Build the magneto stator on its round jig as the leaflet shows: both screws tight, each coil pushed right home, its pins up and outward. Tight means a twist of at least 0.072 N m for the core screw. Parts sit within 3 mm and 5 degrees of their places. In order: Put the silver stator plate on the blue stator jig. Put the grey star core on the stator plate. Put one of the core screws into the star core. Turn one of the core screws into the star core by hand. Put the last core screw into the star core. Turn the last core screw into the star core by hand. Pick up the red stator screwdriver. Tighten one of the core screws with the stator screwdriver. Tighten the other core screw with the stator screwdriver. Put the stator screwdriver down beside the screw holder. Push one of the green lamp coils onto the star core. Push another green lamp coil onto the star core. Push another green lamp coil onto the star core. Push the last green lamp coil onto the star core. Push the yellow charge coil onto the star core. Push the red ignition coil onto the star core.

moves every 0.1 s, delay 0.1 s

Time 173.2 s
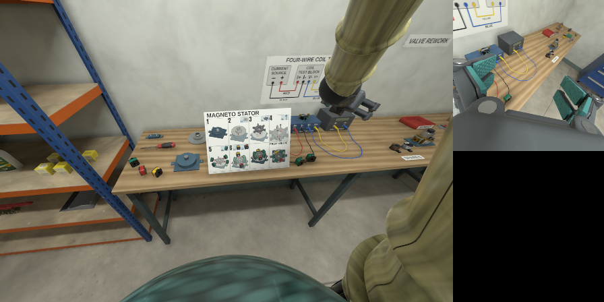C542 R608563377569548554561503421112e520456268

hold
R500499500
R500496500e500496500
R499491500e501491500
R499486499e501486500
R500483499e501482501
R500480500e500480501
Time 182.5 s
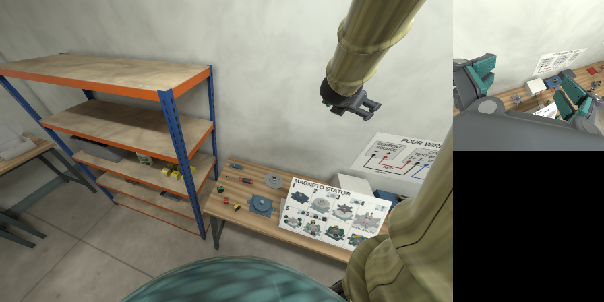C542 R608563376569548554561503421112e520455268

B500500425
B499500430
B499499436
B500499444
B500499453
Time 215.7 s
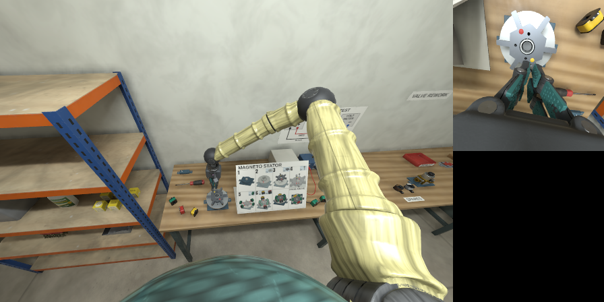C542 R481691386500600501400500501007e574559370

R500506499500492500500
hold
hold
R500501499499500496500
R500503498498500492500
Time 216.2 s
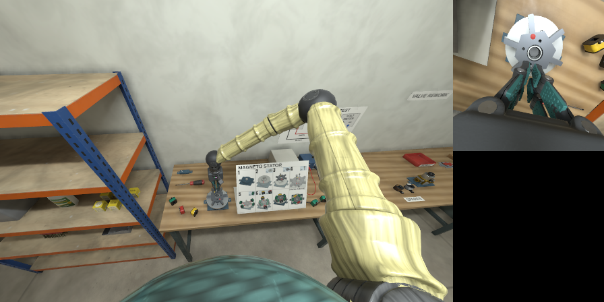C542 R483693385500600500401500484007e575560370

R499503498499500492500
R499502499500500495500
R500501500500500498500
R500502500
R499502501
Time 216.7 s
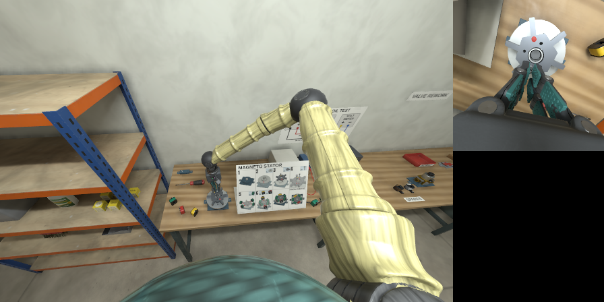C542 R483695384510599498402510484007e568560371

R499502501
R499502500
R500502499
hold
R500501499
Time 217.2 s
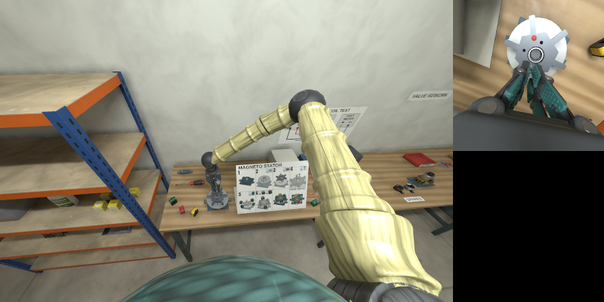C542 R482696385510599499402510484007e567561371

hold
hold
R500501499
R500503499
R500506499
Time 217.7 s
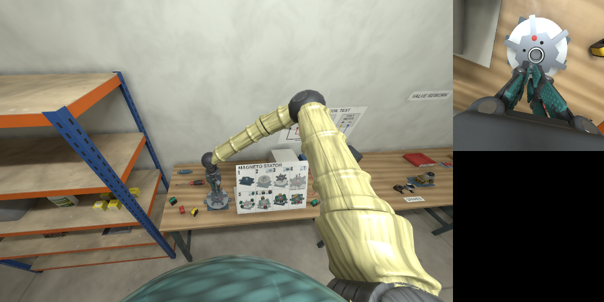C542 R482697385510599499402510484008e567562371

R500508499
R500508500
R500505500
R499502500
hold
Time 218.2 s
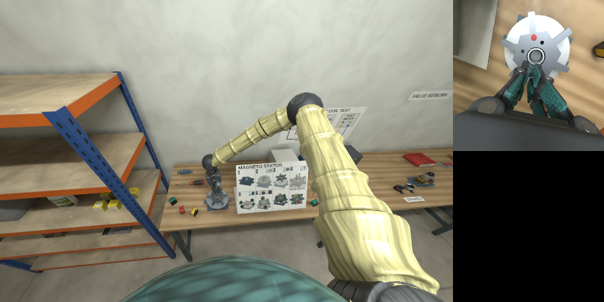C542 R483700385510599498402510484008e566564372

hold
R500500500500500500510
R500500500500500500507
hold
hold
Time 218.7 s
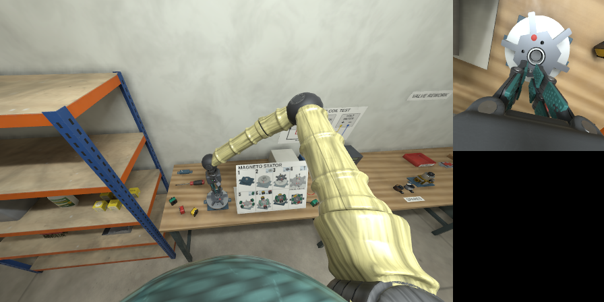C542 R482700385510599498402510484014e566564372

hold
R500501499500500503500
R500501499501500505500
R501500499501500506500
R501500499501500507500
